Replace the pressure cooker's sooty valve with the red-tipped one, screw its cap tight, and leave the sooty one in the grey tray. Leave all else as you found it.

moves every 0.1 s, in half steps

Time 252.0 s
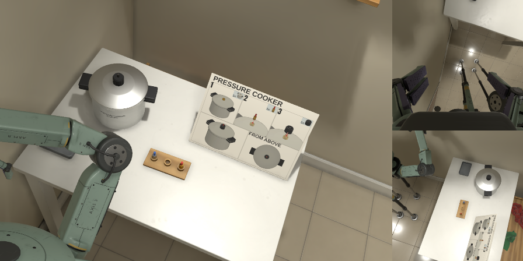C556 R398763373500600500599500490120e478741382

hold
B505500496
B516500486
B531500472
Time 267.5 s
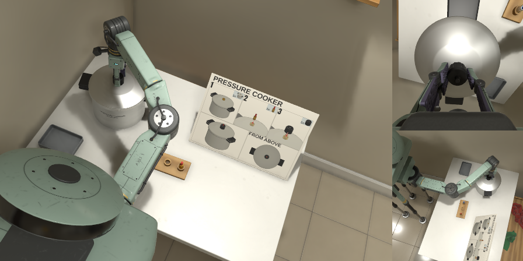C556 R470810503499600500505500400040e513767425

R498500501500386500500
R498498501500386500500
R500498500500382500500
R500496500500384500500
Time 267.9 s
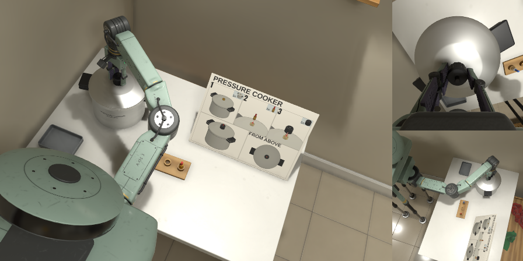C556 R470810503500600500581500441040e513768425

R500494500500386500500
R500494500500386500500
R500492500500392500500
R500492500500432500500
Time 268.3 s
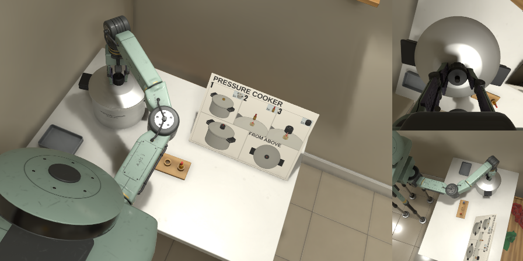C556 R470810503500600500598500521040e513769426

hold
R500492500500496500500
hold
hold
R500496500502502499512
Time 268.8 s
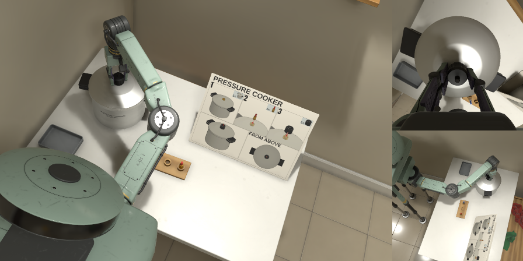C556 R470810503500600500595500531040e513770426

R500498500502510499500
R500500500500550500500
R500504500498592501500
R500502500500612500500
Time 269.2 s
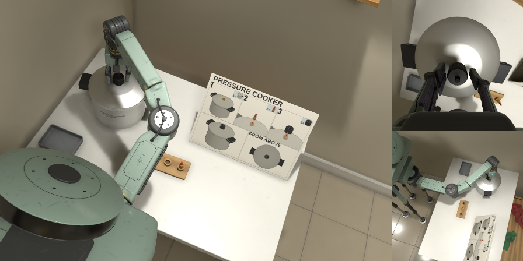C556 R470810503500600500600500505052e513769426

R499500498500614500500
R499500498500614500500
R500502500500616500500e500500500
R500502500500614500500
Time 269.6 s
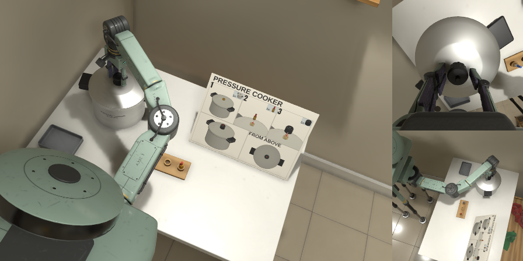C556 R470810503500600500568500427052e513768425

R500500500500614500500
R500498500500616500500
R500500500500616500500
R500500500500614500500
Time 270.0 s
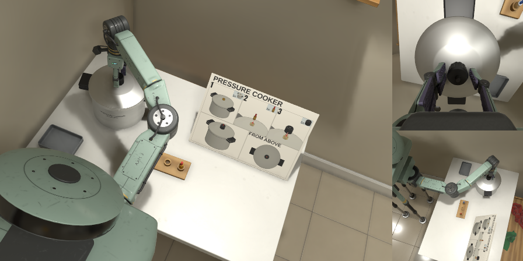C556 R470810503500600500477500403052e512766425

R500500500500618500500
R500500500502614499500
R500500500502614499500
R502500499501614502500
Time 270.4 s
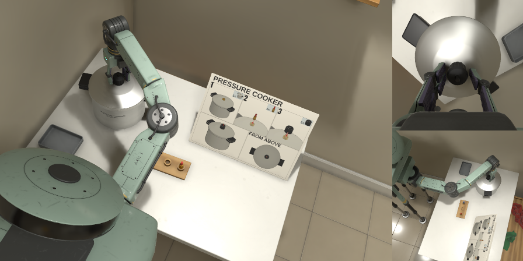C556 R470810503500600500416500446052e512764425

R502500499501616502500
R500500500500616500500
R498500501500616500500
R498500501500614500500
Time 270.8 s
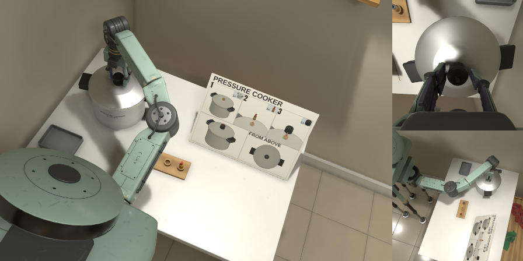C556 R470810503500600500405500531052e512762424

R500498500500616500500
R500500500500614500500
R500500500500616500500
R500500500500616500500
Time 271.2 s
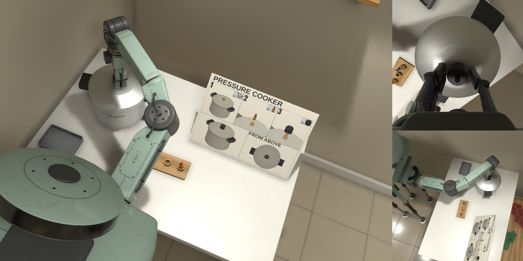C556 R470810503500600500474500597052e511758423

R500500500500614500500
R500500500500614500500
R502500499500608500460
R500500500500568500460e499496498
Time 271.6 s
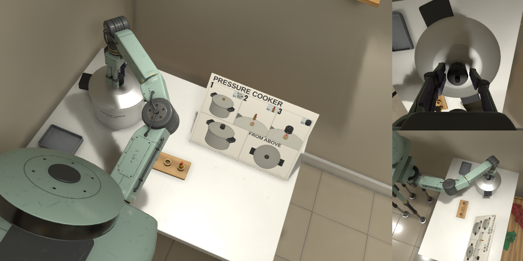C556 R470810503500600500556500583052e510755422

R500498500500524500460
R500500500500504500460
R500500500500500500460
hold
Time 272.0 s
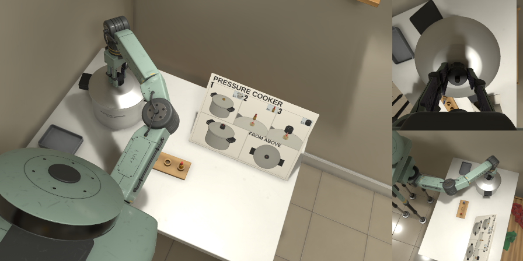C556 R470810503500600500564500577041e510755422

hold
hold
hold
R500500500500450500500
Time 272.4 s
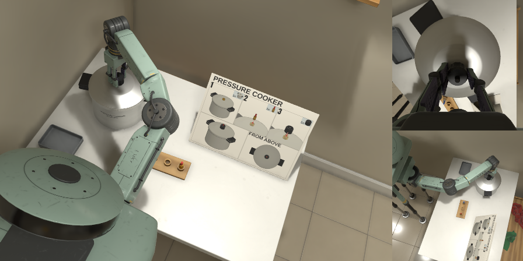C556 R470810503500600500564500577040e510755422

R500500500500402500500
R500500500500386500500
R500500500500386500500
R500500500500384500500
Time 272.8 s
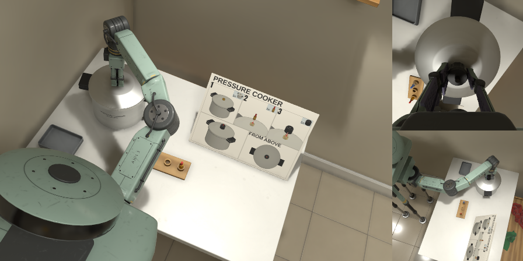C556 R470810503500600500489500599040e511758423

R500500500500386500500
R500500500500384500500
R500500500500386500500
R500500500500386500500
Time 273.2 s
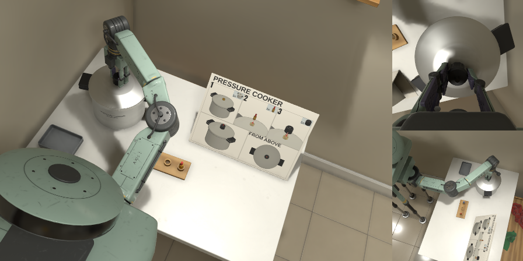C556 R470810503500600500417500555040e512761424

R501500502500384500500
R501500502500384500500
R501500502500386500500
R501500502500386500500
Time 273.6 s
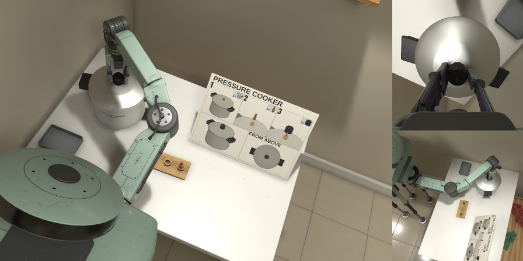C556 R470810503500600500404500471040e512764424

R501500502500382500500
R501500502500384500500
R501500502500386500500
R500500500500384500500
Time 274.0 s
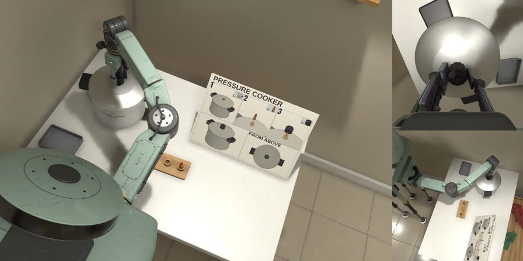C556 R470810503500600500452500412040e512766425

R500500500500384500500
R500500500500384500500
R500498500500386500500
R500498500500386500500
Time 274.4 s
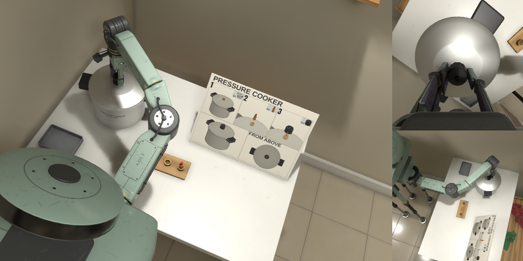C556 R470810503500600500547500412040e513767425

R500496500500386500500
R500496500500386500500
R500494500500386500500
R500494500499386498500
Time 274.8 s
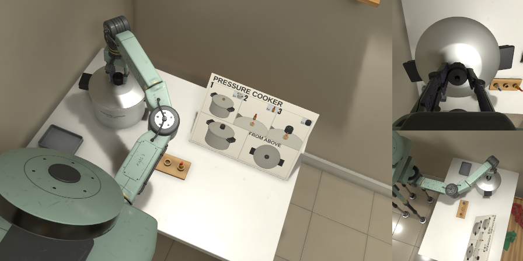C556 R470810503500600500598500480040e513769426

R500492500499392498500
R500492500500434500500
R500492500500476500500
hold
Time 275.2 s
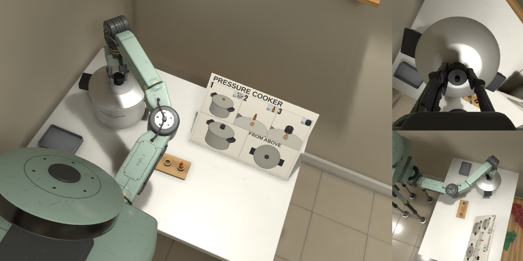C556 R470810503500600500595500531040e513770426

hold
R500496500500502500512
R500498500500510500500
R500500500500550500500
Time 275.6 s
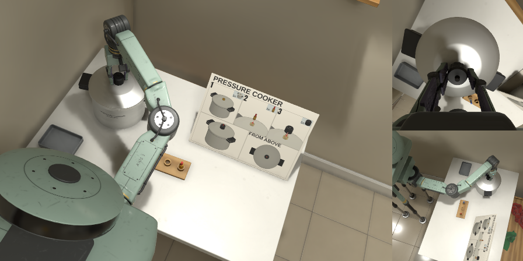C556 R470809503500600500596500529046e512769426

R500504500500594500500
R500502500500612500500
R499500498500616500500
R500502500500614500500e500500500
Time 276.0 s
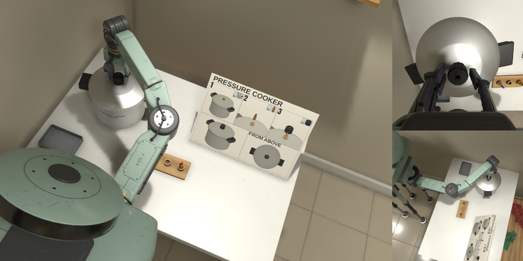C556 R470809503500600500588500453052e513768426

R502502499500614500500
R500500500500616500500
R500498500500616500500
R500500500500614500500
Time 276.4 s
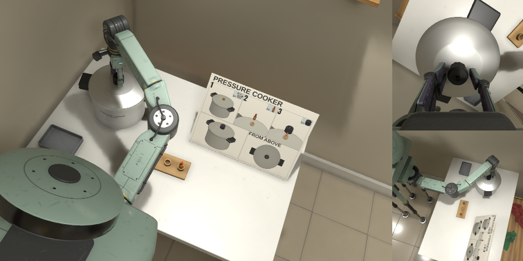C556 R470809503500600500530500405052e512767425

R500502500500612500500
R500500500501614502500
R500500500500616500500
R500500500500616500500
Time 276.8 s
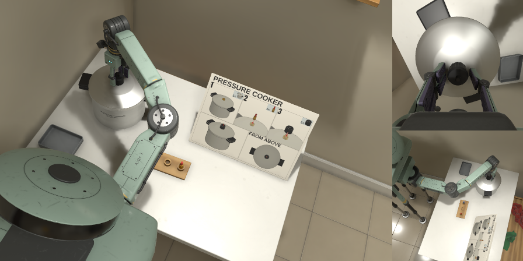C556 R470810503500600500438500422052e512765425

R500500500500616500500
R502498499500616500500
R500500500502616499500
R500500500502614499500
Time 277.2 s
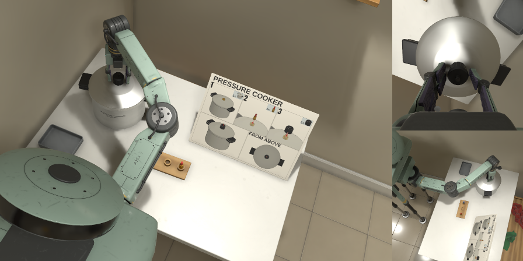C556 R470810503500600500400500499052e512763424

R500500500500614500500
R500498500500616500500
R497500499500616500500
R500500500500614500500e499496498
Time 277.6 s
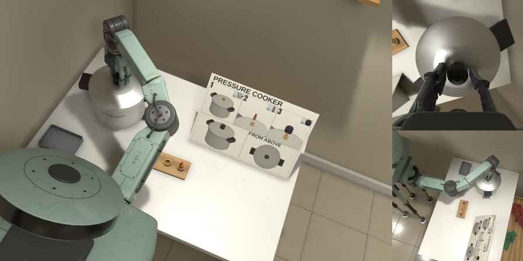C556 R470809503500600500427500569052e511760424

R500500500500614500500
R500500500502616499500
R500500500502618499500
R500500500500616500500
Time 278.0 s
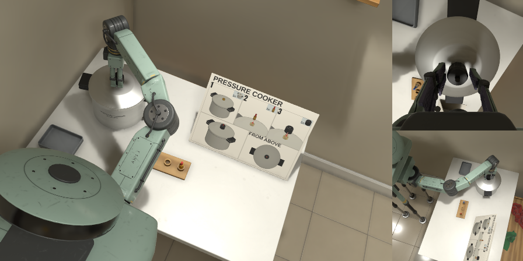C556 R470810503500600500517500599052e511758423

R500500500500608500460
R500500500500566500460
R502500499500526500460
R500500500500504500460
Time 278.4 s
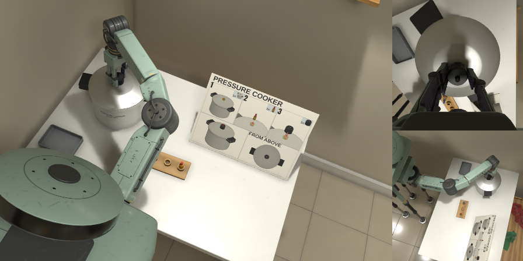C556 R470810503500600500565500576041e510756422

R500500500500500500490
R500500500500498500490
R500500500500500500490
R500500500500500500500
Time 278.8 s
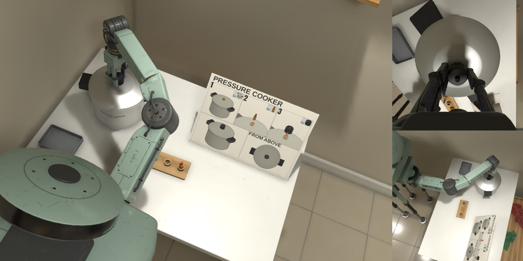C556 R470810503500600500565500576040e510756422

hold
hold
R500500500500450500500
R500500500500402500500
R500500500500388500500
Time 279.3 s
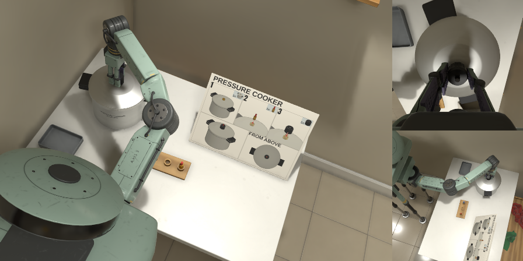C556 R470810503500600500533500594040e511757423

R500500500500386500500
R500500500500384500500
R500500500498384501500
R500500500498382501500
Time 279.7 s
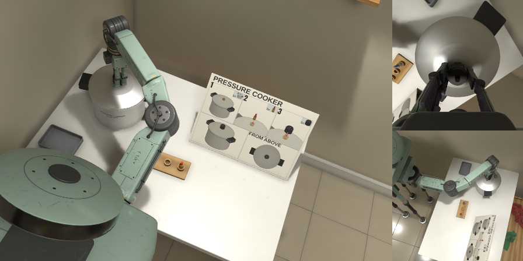C556 R470810503500600500448500586040e512760423

R500500500500384500500
R500500500500386500500
R500500500500384500500
R500500500500384500500
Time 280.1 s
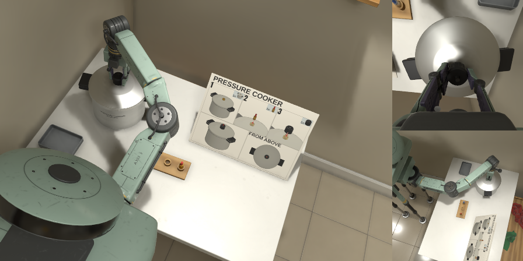C556 R470810503500600500401500514040e512763424

R500500500500384500500
R500500500500382500500
R500500500499386498500
R500500500500386500500
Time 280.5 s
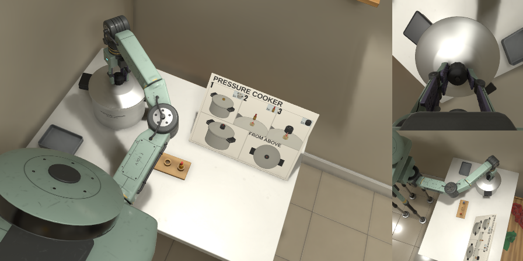C556 R470809503500600500425500433040e512765425

R500500500500382500500
R500500500500384500500
R500500500500382500500
R500498500500382500500
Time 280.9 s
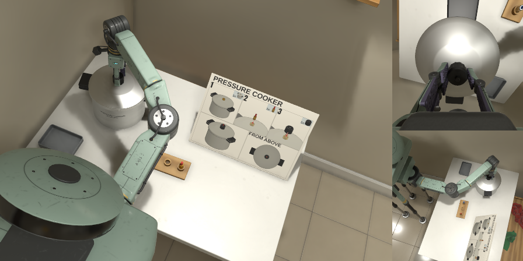C556 R470809503500600500493500400040e513767425

R500498500500384500500
R500498500500384500500
R500496500500384500500
R500496500500386500500
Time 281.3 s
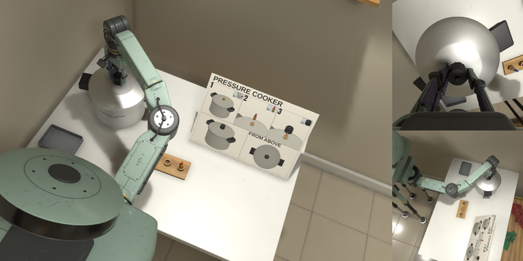C556 R470809503500600500581500441040e513768426

R500494500500386500500
R500494500500382500500
R500492500500394500500
R500492500500432500500
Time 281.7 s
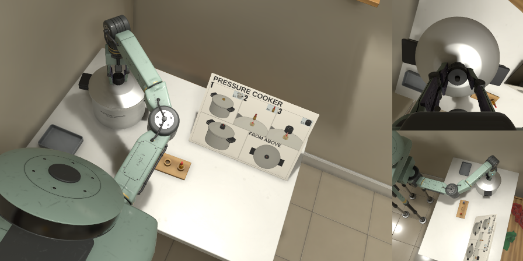C556 R470809503500600500597500522040e513769426

R500492500500478500500
hold
hold
R500496500500500500512
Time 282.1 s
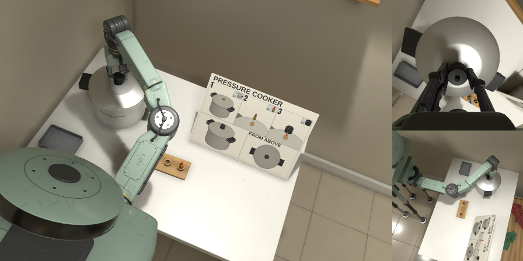C556 R470809503500600500595500532040e513769426

R500498500500510500500
R500500500500548500500
R500504500500588500500
R500504500500608500500
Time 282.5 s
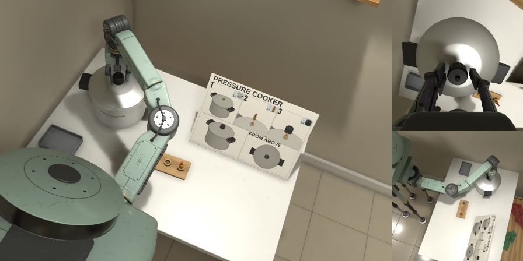C556 R470809503500600500600500498052e512769426

R500502500500612500500
R500500500500612500500
R500500500500610500500e500500500
R502500499500608500500
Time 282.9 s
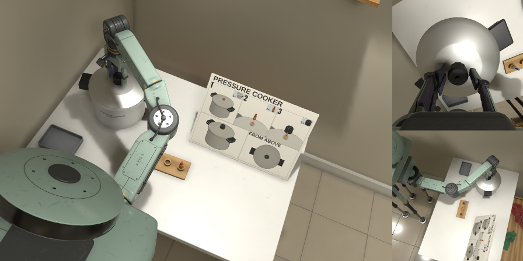C556 R470809503500600500564500423052e512768426

R500502500500608500500
R500500500500612500500
R499500498500610500500
R500500500500612500500
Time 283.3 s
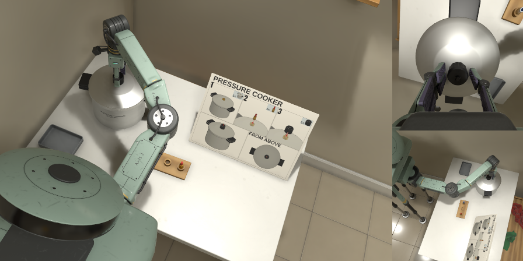C556 R470809503500600500496500400052e512766425

R500500500501610502500
R500500500501608502500
R502500499500600500460
R500500500500564500460
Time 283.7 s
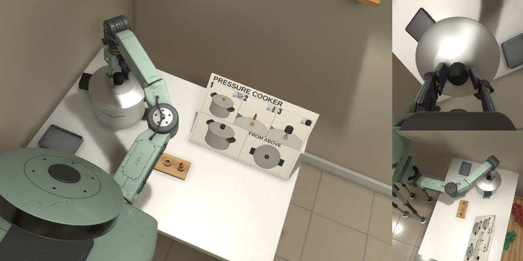C556 R470809503500600500418500443052e512765425

R498500501500524500460
R500500500500504500460
R500500500500500500490
R500500500500498500490
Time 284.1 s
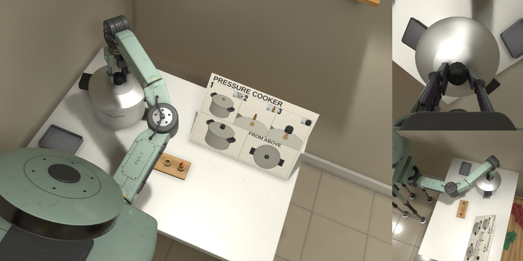C556 R470809503500600500412500452041e512764425

R500500500500498500490
hold
hold
hold
R500500500500454500500
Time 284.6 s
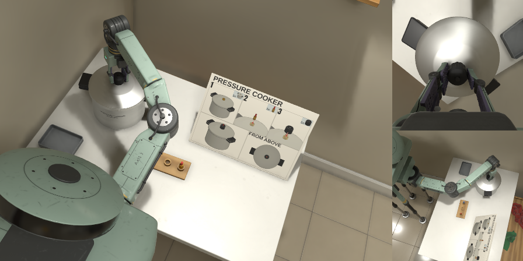C556 R470809503500600500415500447040e512764425

R500498500500406500500
R500498500500390500500
R501498502500390500500
R501498502500388500500
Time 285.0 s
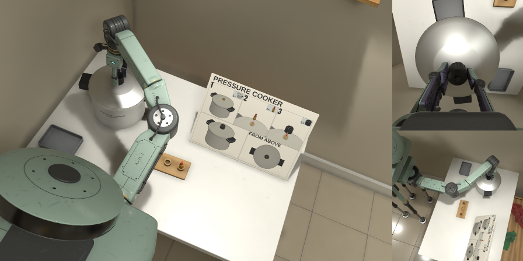C556 R470809503500600500482500402040e512766425

R501498502500390500500
R500498500500388500500
R500496500500388500500
R500496500500390500500
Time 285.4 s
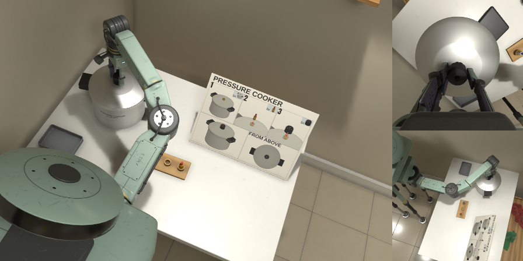C556 R470809503500600500552500415040e512768425

R500494500500388500500
R500494500500390500500
R500492500500398500500
R500494500500434500500
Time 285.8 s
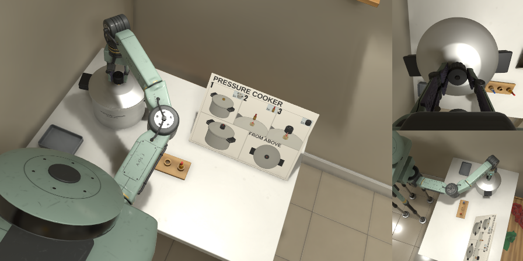C556 R470808503500600500599500487040e512768426

R498500501500476500500
hold
R500500500
R500498500
R500486500
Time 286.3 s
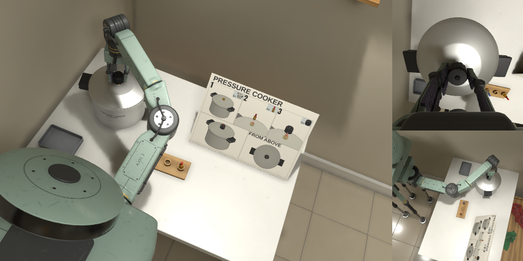C556 R470808503500600500600500491040e512768426

R500468500
R499442498
R501428493
R497446474
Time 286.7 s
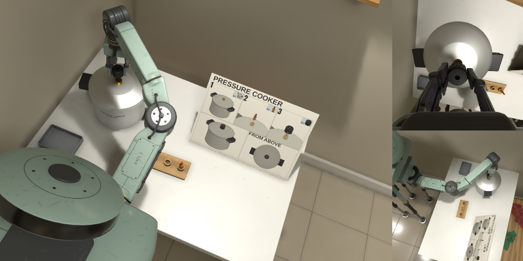C556 R470797502500600500600500491040e510763425

R493474451
R492502424e557488462
R490518403e569488451
R489530394e567500452
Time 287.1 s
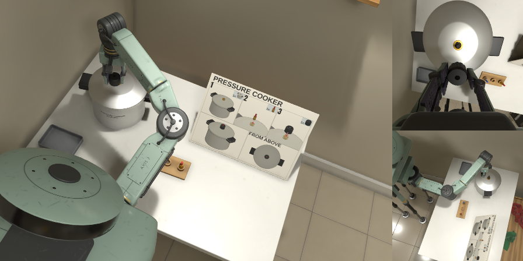C556 R469795490500600501600500491040e521760417

R489536398
R490552403
R491566414
R490580428
